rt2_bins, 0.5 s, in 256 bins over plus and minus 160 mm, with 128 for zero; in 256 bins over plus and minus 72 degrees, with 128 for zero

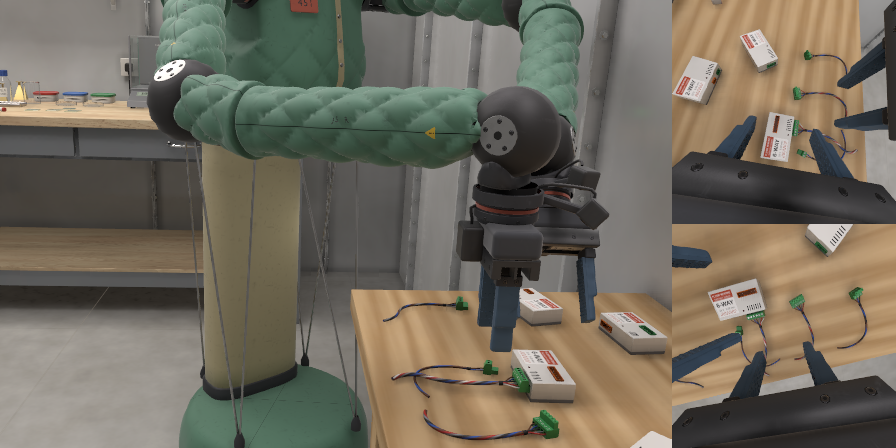R 1003 -377 100, 1 0 -100, 79 -61 0, 52. L 1004 -277 97, 44 -35 -83, -62 -79 0, 75. Camera 1409 -917 390, -76 60 -27, 61 79 4

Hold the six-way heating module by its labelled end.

1 128 128 128 128 128 128 134 128 128 128 128 128 128 82
